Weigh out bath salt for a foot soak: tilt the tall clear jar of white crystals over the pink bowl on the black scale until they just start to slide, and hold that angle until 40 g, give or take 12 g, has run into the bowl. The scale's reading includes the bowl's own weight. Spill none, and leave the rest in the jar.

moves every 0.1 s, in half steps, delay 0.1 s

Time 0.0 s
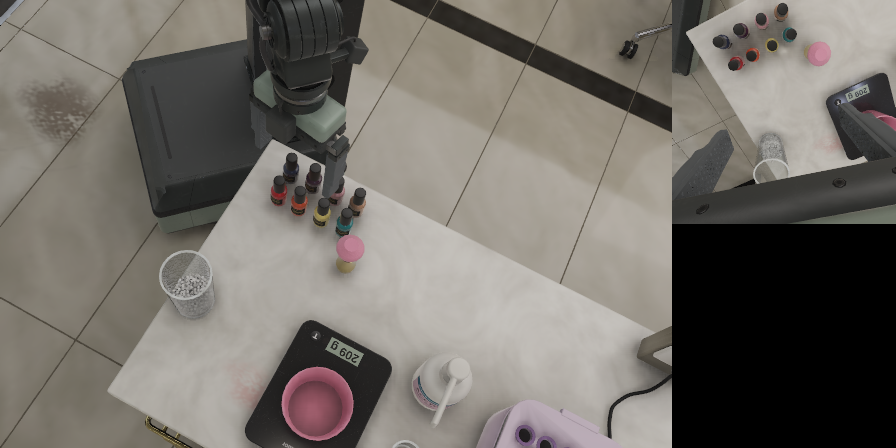C566 R502701361501600490578493437110e492634391

hold
R496500499501504498500
R493500497500508494500
R487498495500514487500
R481498495502520484500
R478496492503524482500
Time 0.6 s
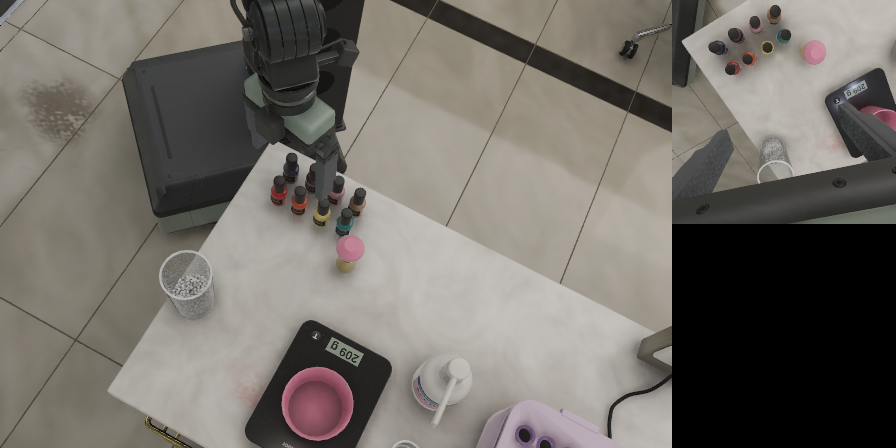C566 R500700360507599490572488431110e489634391

R476494491503528480500
R474492490503528480500
R474490490501528479500
R474490488502528477500
R474488488504528478500
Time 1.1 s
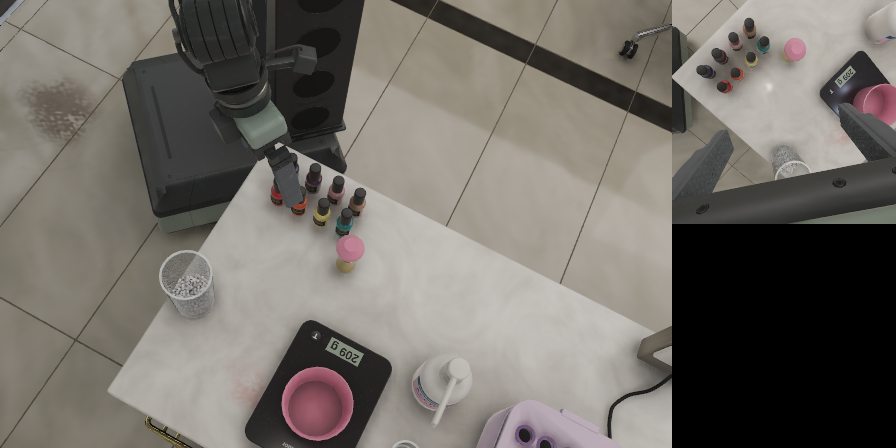C566 R494699358523597489548479415110e474634390

R473486488504528478500
R473484488501528479500
R473484488501528479500
R471482487504526478500
R469480486504526478500
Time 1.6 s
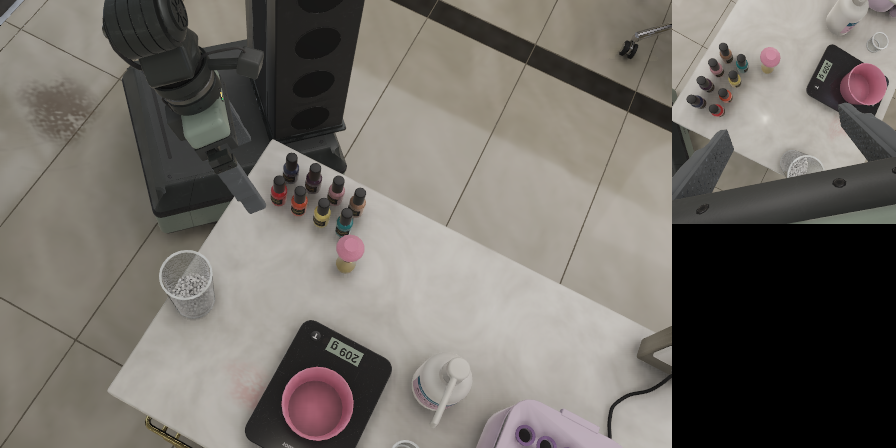C566 R486694354539591483519474405110e459634391

R468480488502528477500
R468478488502528477500
R466476487502528477500
R464474487504526478500
R464472487504526478500
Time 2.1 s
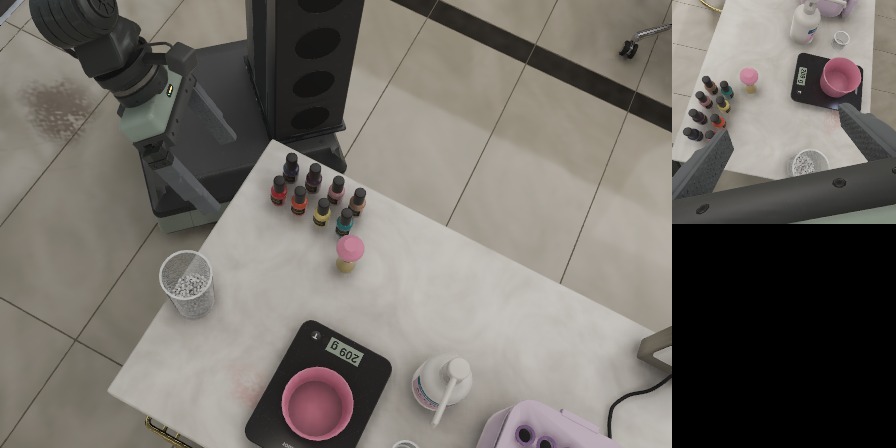C566 R477689351552581474488476404110e444634394

R463470486502526477500
R460470487502526477500
R460470487503526475500
R458468486503526475500
R456468488503526475500
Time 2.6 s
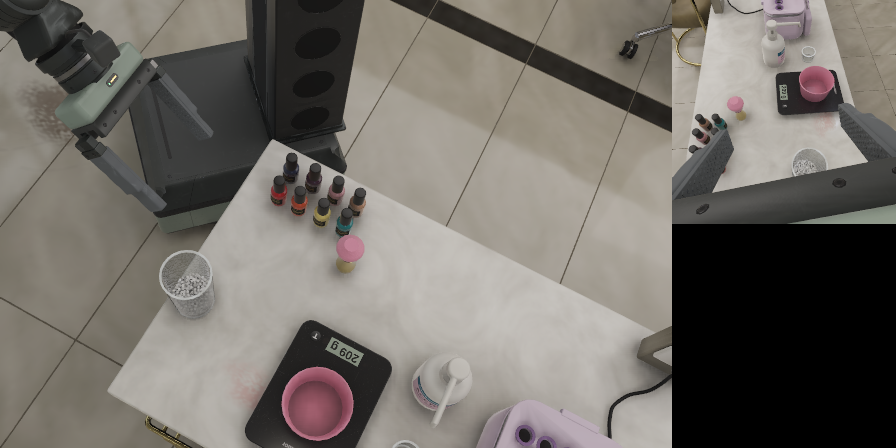C566 R466680347561570462460485409110e430634397

R455466490500526477500
R457468490500524477500
R462472492501520479500
R470478495502516484500
R475482497500512489500
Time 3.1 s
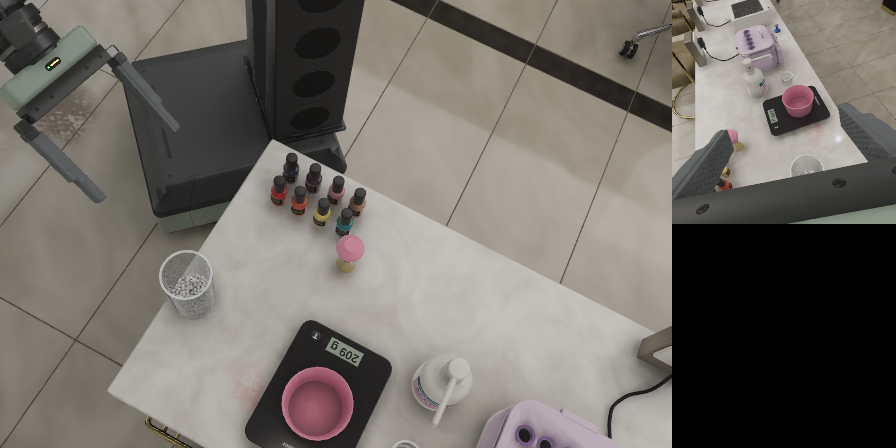C566 R455672345564557449440497420110e419634403

R486488497498506493500
hold
R500500500
R500500500500500500500
hold
R500504500
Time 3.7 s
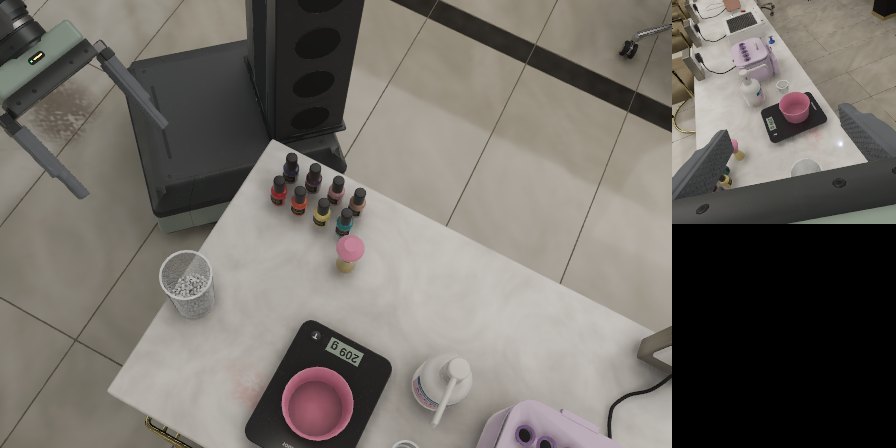C566 R452670344565554447436500423110e415634404

R500510500e501510503
R500520500e501520503
R500530500e501530503
R500540500e502538501
R500546500e502542501
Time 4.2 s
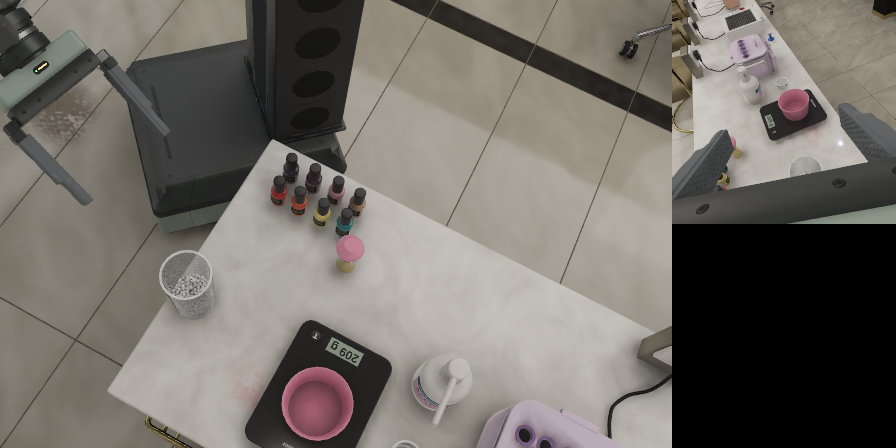C566 R452676344565554447436500423110e415638404

R500554500e503544499
R500556500e504544500
R500552500e503544499
R499548502e502544501
R499550502e502544501
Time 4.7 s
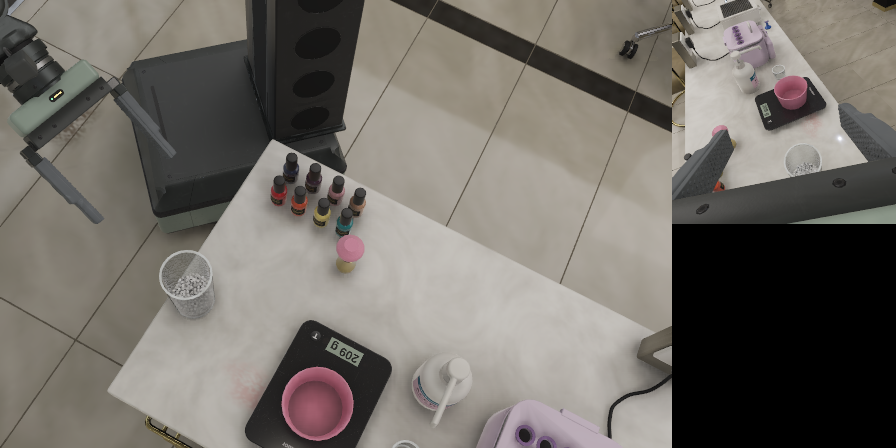C566 R452689344564556447436500423110e416650404

R500550500e502544501
R500548500e501544498
R500548500e500544500
R500548500e500544500
R500550500e503544499
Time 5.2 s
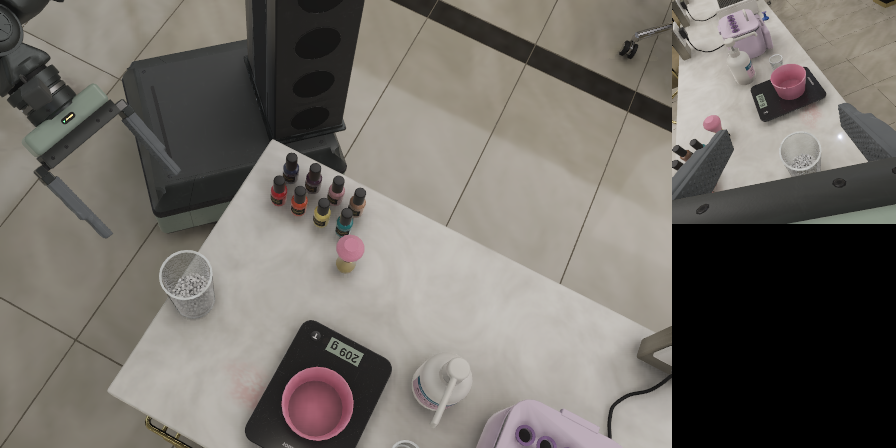C566 R452701344564556447436500423110e416663404

R500550500e502544501
R500550500e501544498
R500548500e500544500
R500548500e500544500
R498548499e500544500
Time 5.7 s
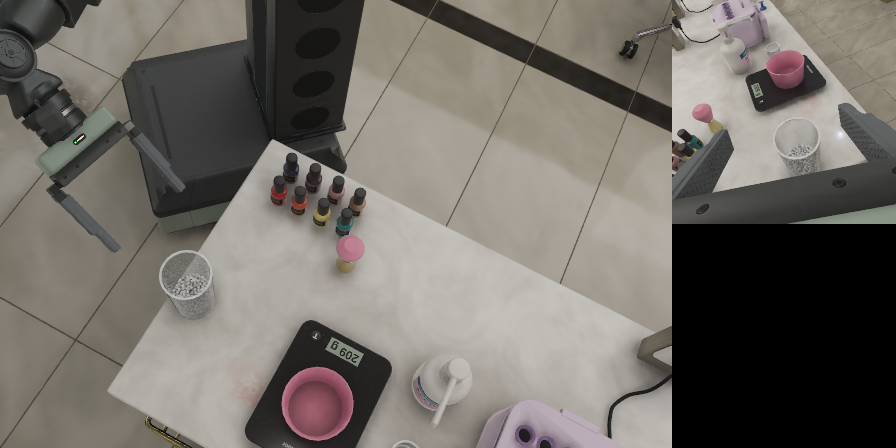C566 R452714344564556447436500423110e416675404

R498550499e500544500
R500548500e502544501
R502544501e501544503
R500538500e499544504
R500528500e497534503
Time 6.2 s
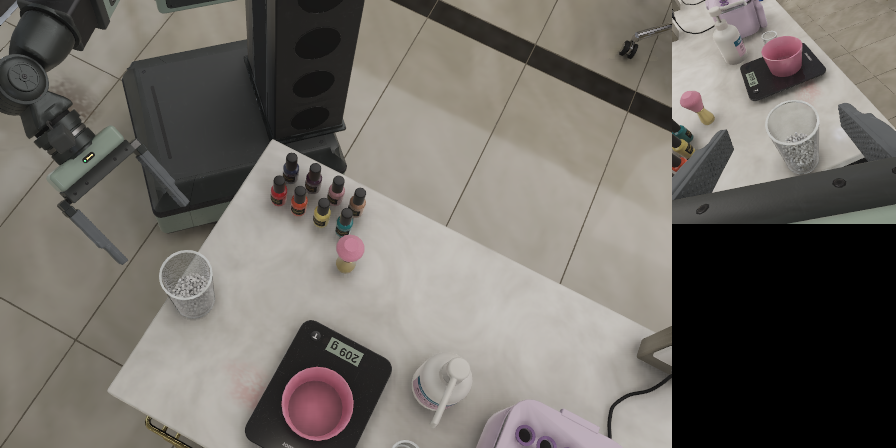C566 R452726344564555447436500423110e416688404

R500516500e499518502
hold
hold
hold
R500504500
R500516500e499514502
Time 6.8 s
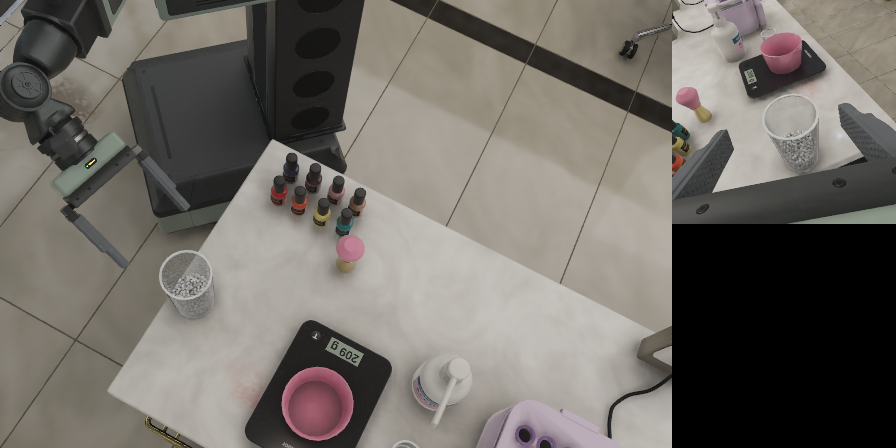C566 R452729344565554447436500423110e416693404

R500530500e499530502
R500542500e502540501
R500552500e503544499
R500558500e503544497
R500554500e503544499
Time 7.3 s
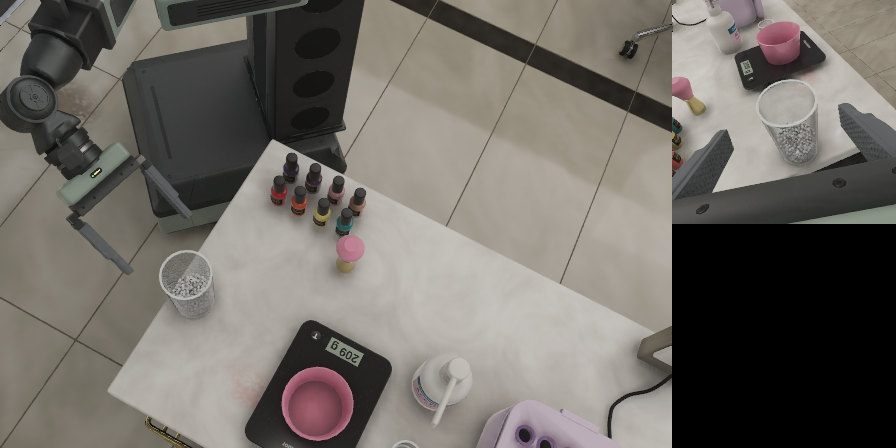C566 R452738344564555447436500423110e416701404

R499550502e502544501
R499550502e500544500
R500550500e500544500
R500548500e501544498
R500548500e500544500
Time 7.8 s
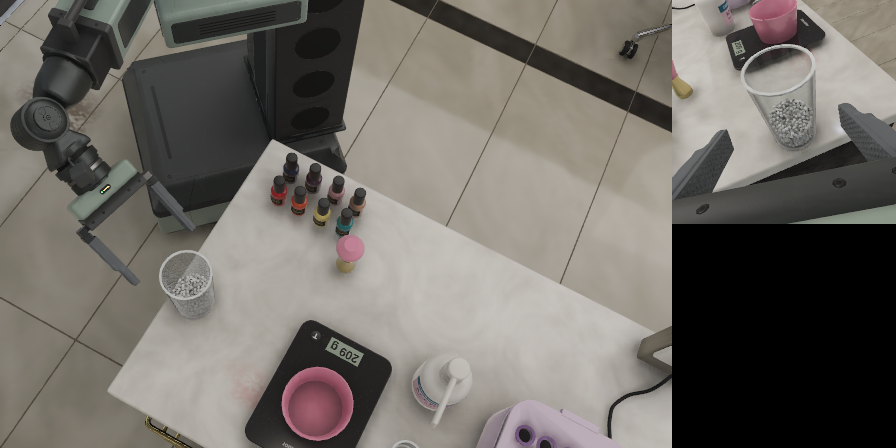C566 R452751344564556447436500423110e416713404

R498546499e500544500
R498538499e497544503
R500524500e499530504
hold
hold
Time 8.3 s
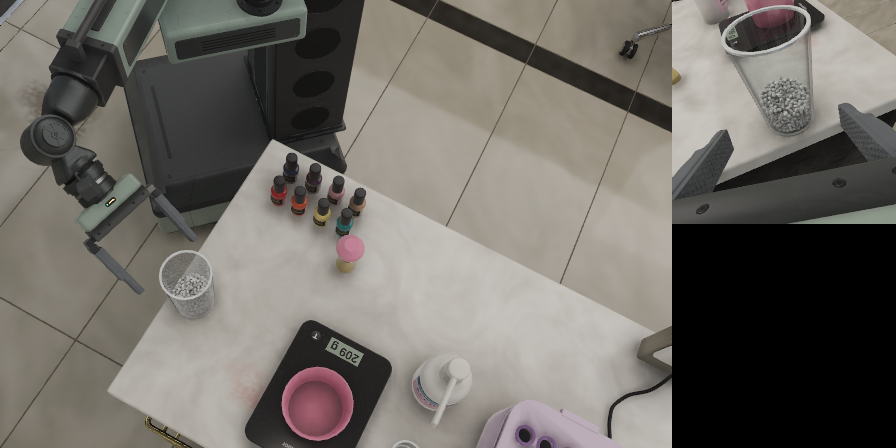C566 R452761344565554447436500423110e415725405

hold
hold
R509500486
R521500474
R533500463
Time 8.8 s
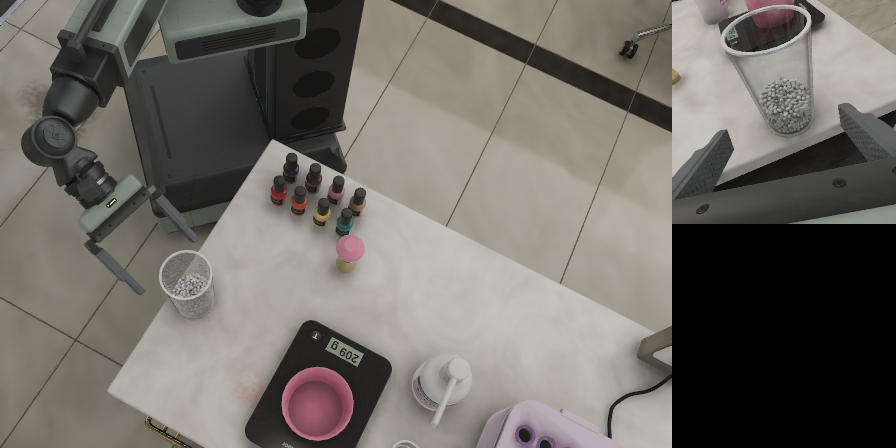C566 R453761343565554447436500423110e416725403

R541500460
R542500462
R535498470
R525498479
R518500487
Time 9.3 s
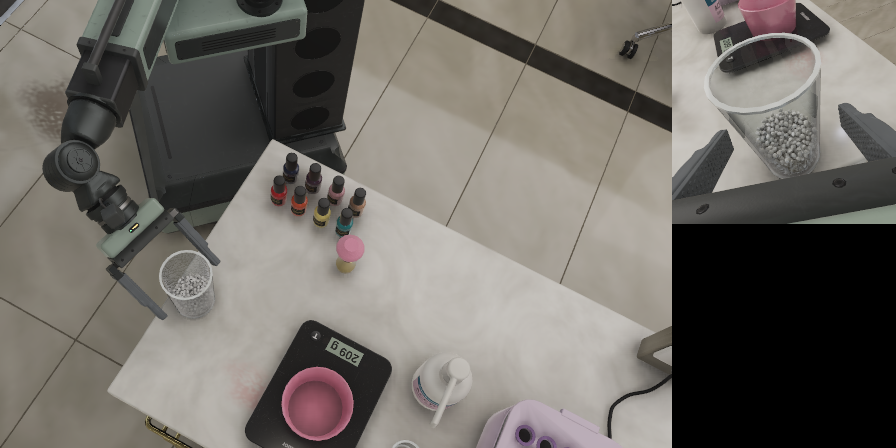C566 R463761334565555447436500423110e424725394

hold
hold
R498498499500500500493
hold
R500500500
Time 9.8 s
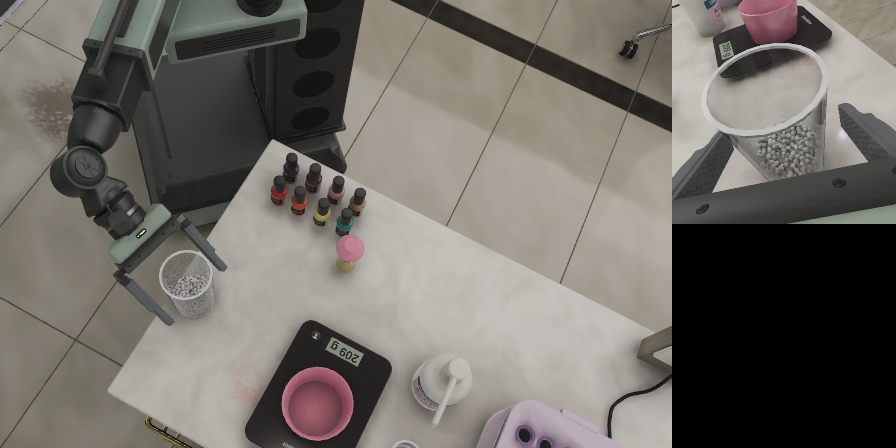C566 R465761332565555447436500423110e426725393

hold
hold
hold
R500500500500500500493
hold
R500498500500500500493
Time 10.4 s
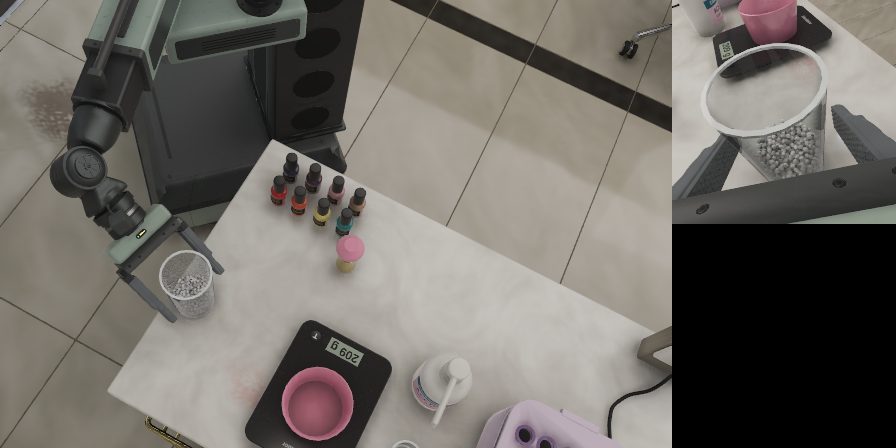C566 R465761332565555447436500423097e426725392

hold
R500500500500500500493
hold
R500500500500500500493
hold
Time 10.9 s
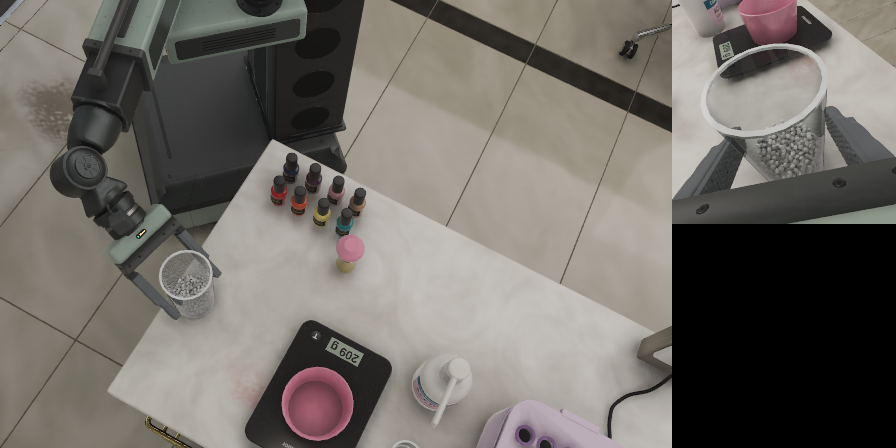C566 R465761332565555447436500423083e426725392

R500500500500500500493
hold
R500498500
R500488500498500495500
R500476500493500491493
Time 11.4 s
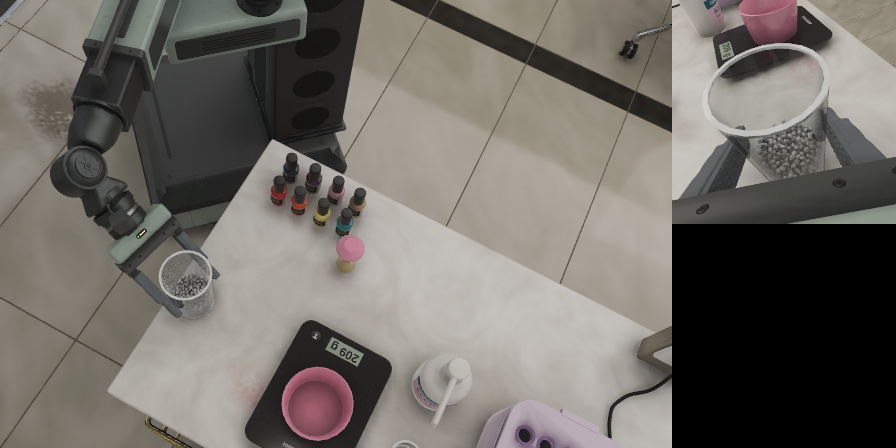C566 R465761332565554447436500423075e426725393

R500470500491500490500
R500468500491502490500
R500478500494502493500
R500490500497500497500
hold
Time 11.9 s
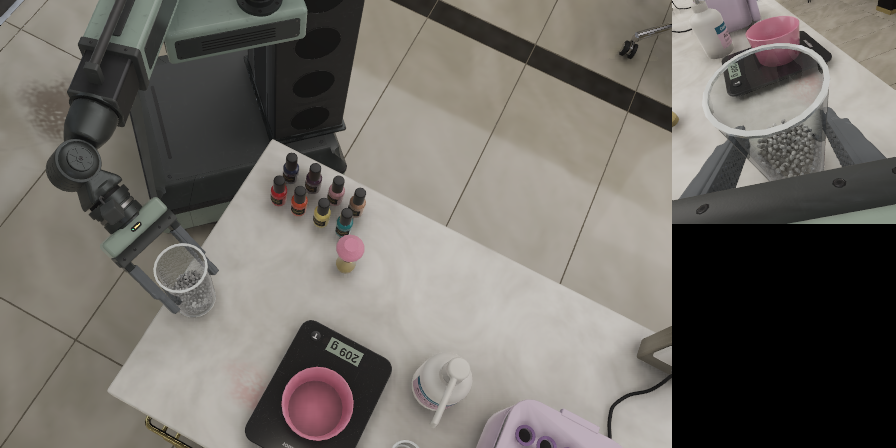C566 R465755332568546443436500423074e424724395

hold
hold
hold
R510494495503500493500
R521490489507502486500
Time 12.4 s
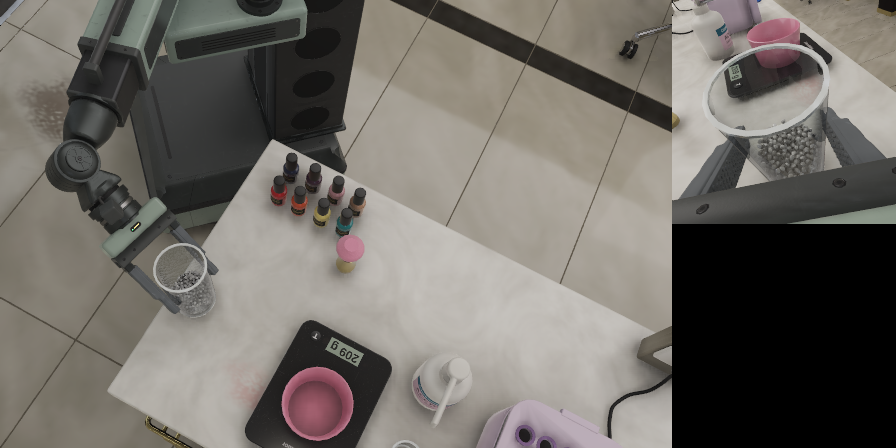C566 R465755331568546443436500423075e424724395

R532486482513502481500
R538482478517502477500
R545482476522504474500
R550484476525504473500
R551486477526502476500
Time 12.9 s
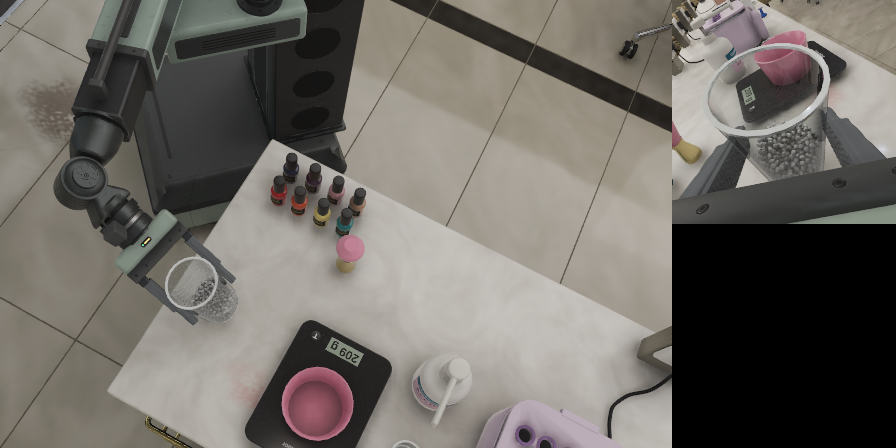C566 R474752326575541448436523426074e428724387

R551488478528500476500
R552490481528500476500
R551492483529500479500
R551492483530500481500
R551492485532500482500
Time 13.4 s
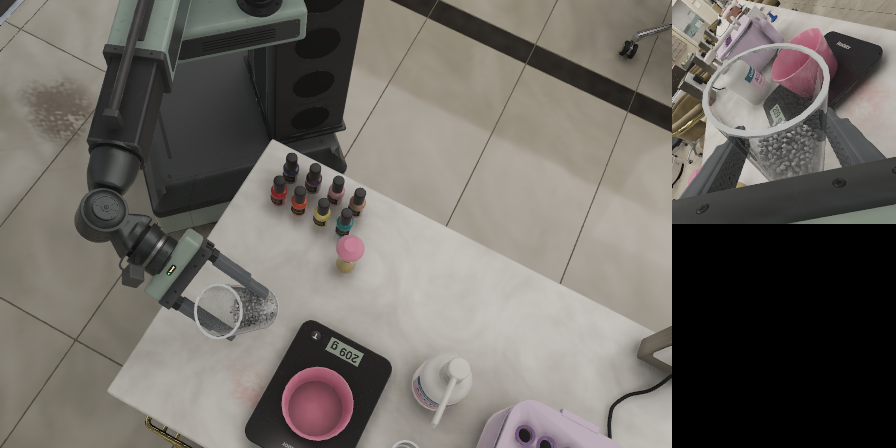C566 R489749320583536457444555438074e435725374

R552494485534500483500
R552494485533500485500
R552494485533500485500
R552492485535500485500
R553490484535500485500
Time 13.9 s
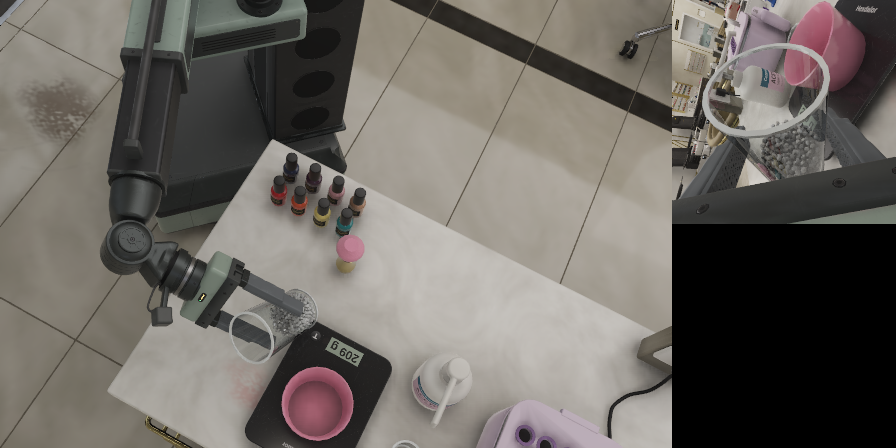C566 R503748316588535469454579459074e444725362

R555490484533500487500
R555488484533502487500
R554486482535502487500
R555486480535502487500
R553484477535502487500
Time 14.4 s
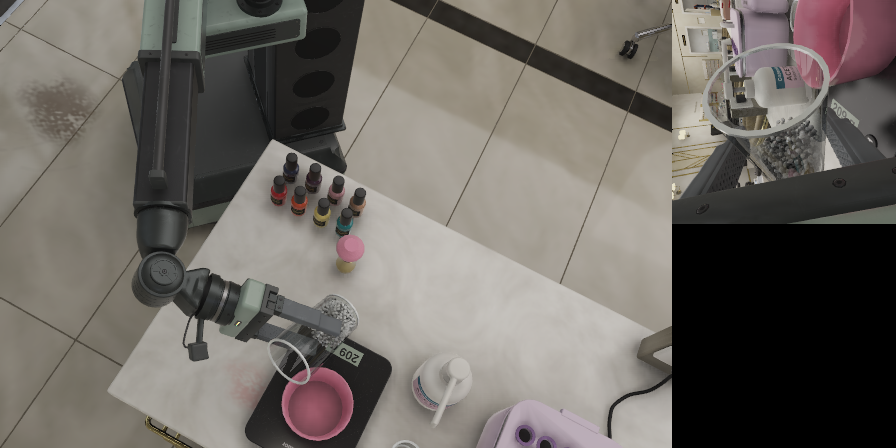C566 R519746311593532479466593489074e455725351

R549484478530502488500
R542486479525502490500
R532488484520502492500
R521490489513502494500
R509492493
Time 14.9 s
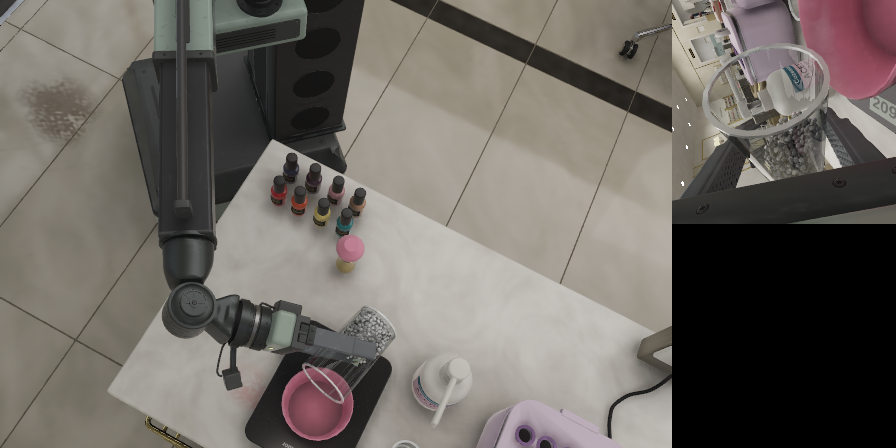C566 R531743305595527486475596515074e464725340

R503496499503500499500
hold
hold
hold
hold
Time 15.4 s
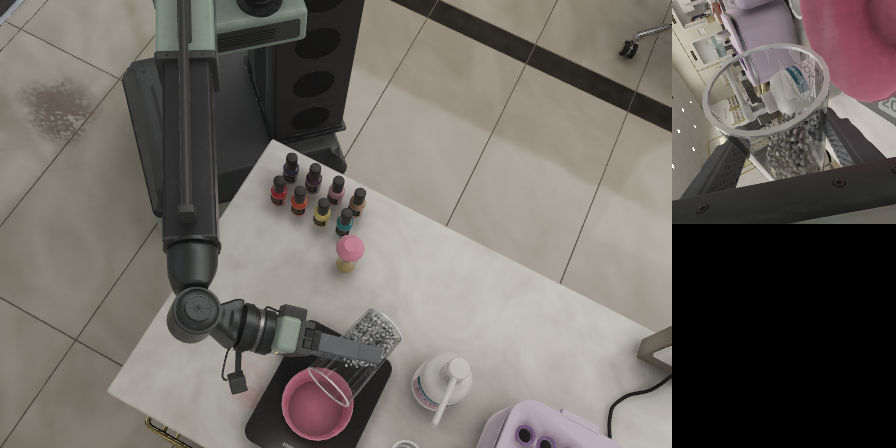C566 R533743305595527486476595518074e466725339

hold
R498496499
hold
hold
hold
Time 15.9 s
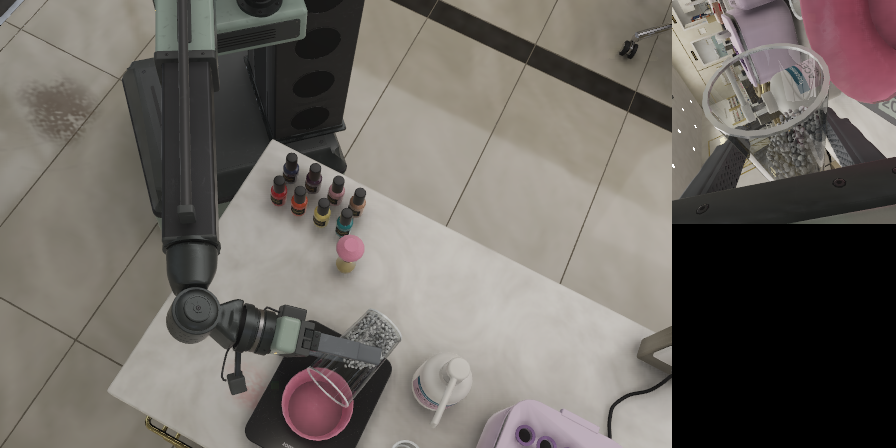C566 R533743304595527486476595518074e465725339

hold
hold
R504490495510502495500
R508484490521506491500
R504484489523508489500
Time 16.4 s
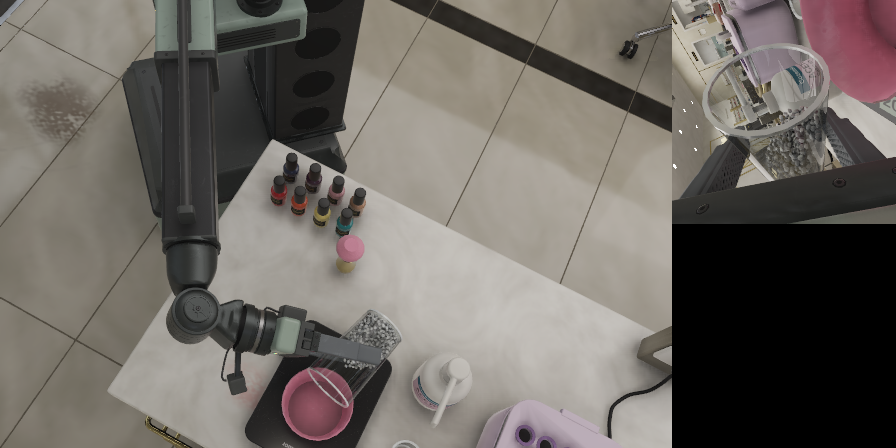C566 R533742304596526486478595521075e466725338

R499484491523508489500
R497484490522506491500
R497486490522506491500
R495488490520506492500
R496488492517506494500
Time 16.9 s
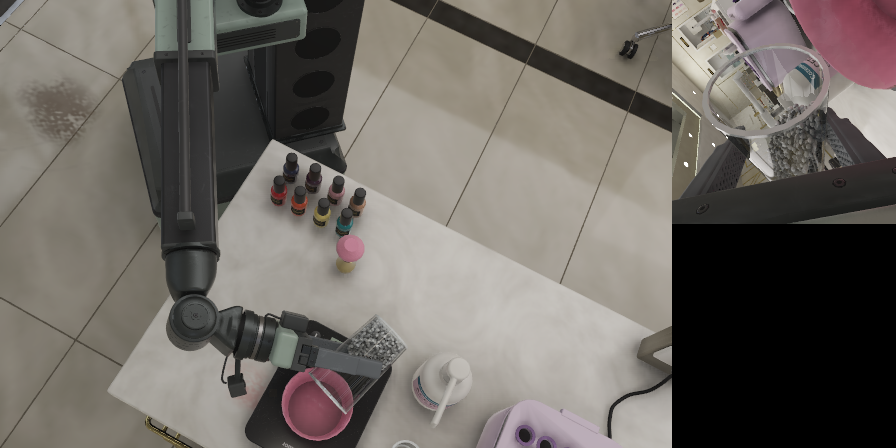C566 R533739301597521485488590542074e465725336

R496490492515504493500
R498490495515504495500
R497494497
R500496500503500499500
R500496500
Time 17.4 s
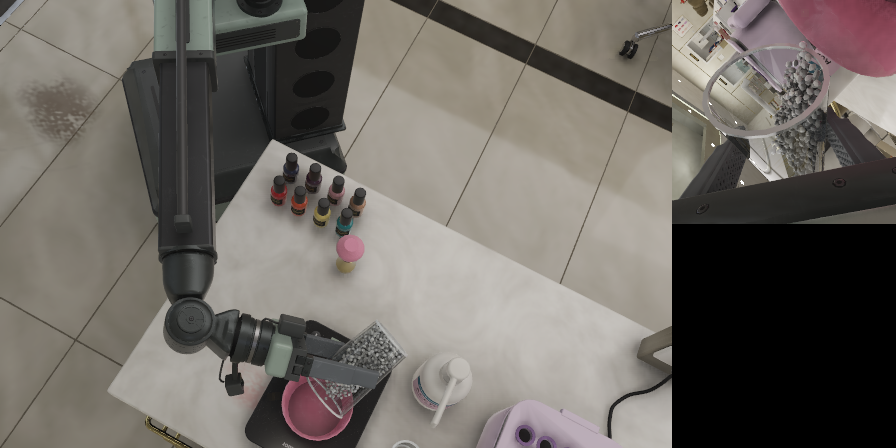C566 R532737299597518484494584554074e464725335

hold
hold
hold
hold
hold
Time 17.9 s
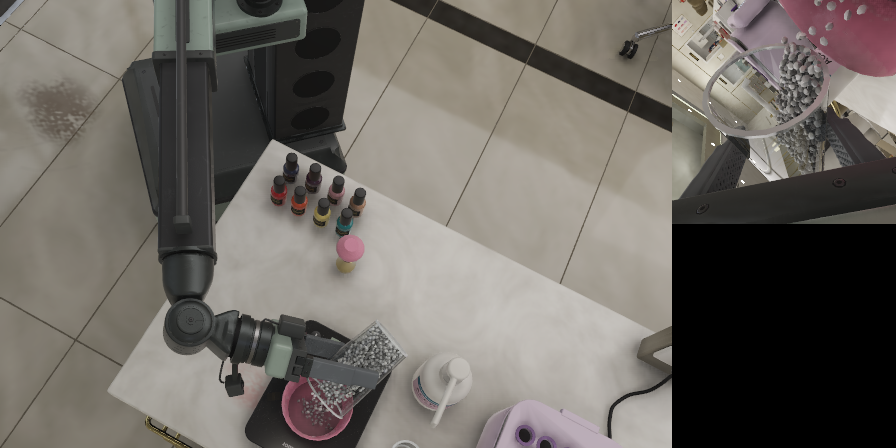C566 R532737299597518484494584554074e464725335

hold
hold
hold
hold
hold
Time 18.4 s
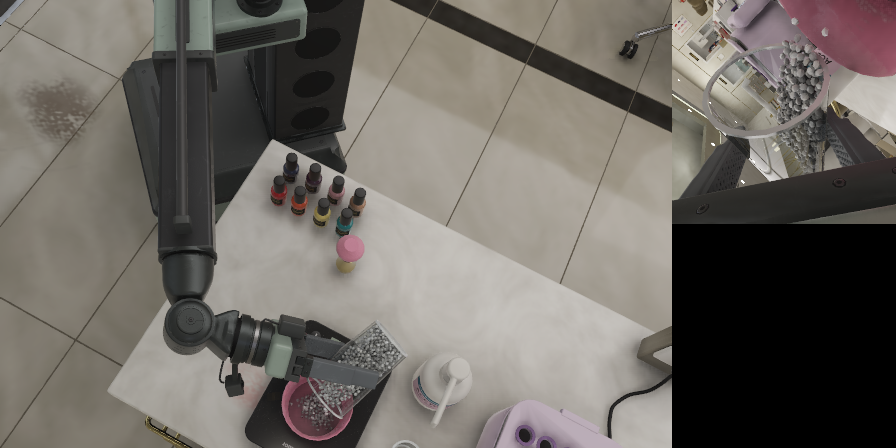C566 R532737299597518484494584554074e464725335

hold
hold
hold
hold
hold
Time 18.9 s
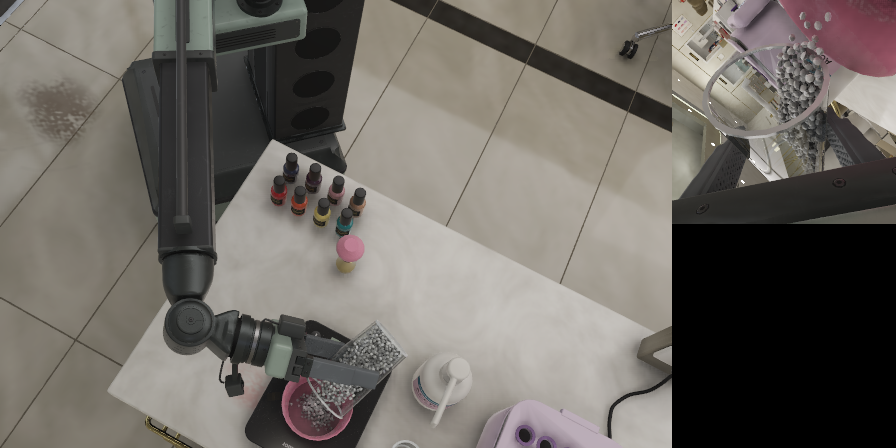C566 R532737299597518484494584554074e464725335

hold
R502504507487496506500
R503508514473492509500
R505510515473492509500
R502510511479494509500
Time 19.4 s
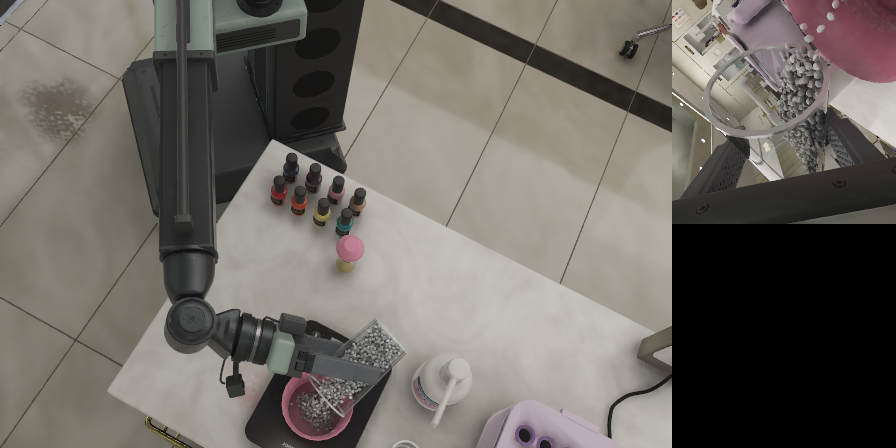C566 R533738300597519485489588545074e465725336

R500504506487498506500
hold
R499498502500500500500
hold
hold
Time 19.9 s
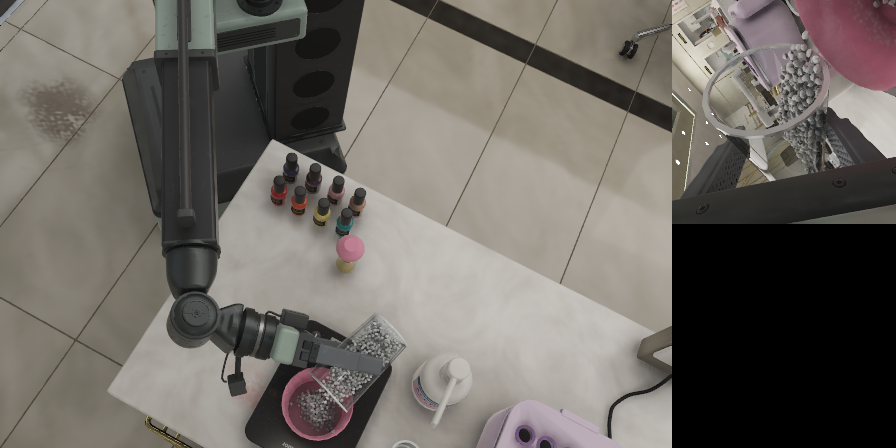C566 R533740302596522485484592536074e466724337

R500498500
hold
hold
R500502504491498501500
R501508509483494506500
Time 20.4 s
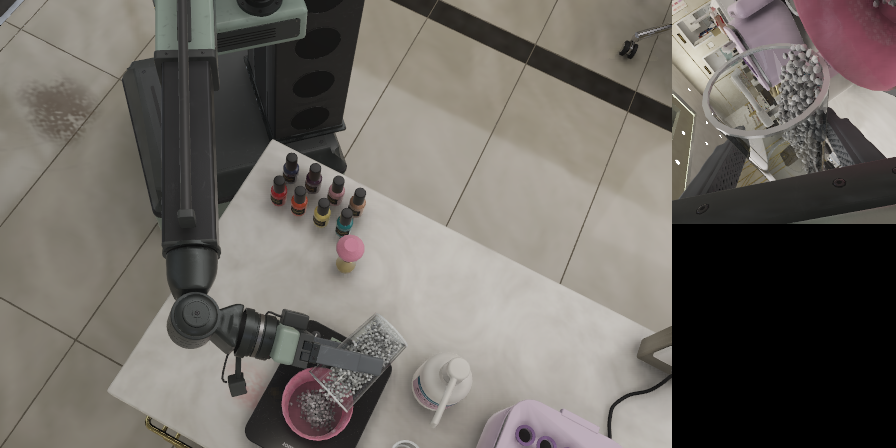C566 R533740302596522485484592536075e466724337

R500514513475492510500
R493516514471492510500
R473514522468494512500
R453514527468496512500
R445512528468498512500
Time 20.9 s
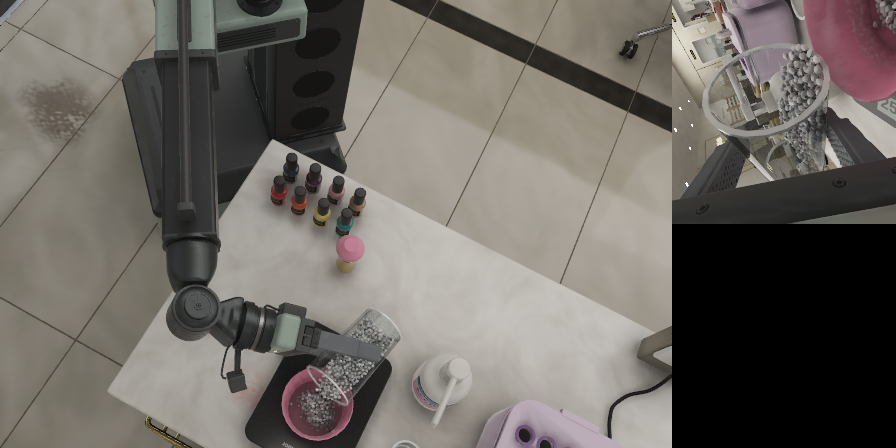C566 R531743306595528485474596512074e464724341

R446512525468498512500
R447510521468498512500
R445510520468498512500
R448508519465498513500
R447506516465500513500
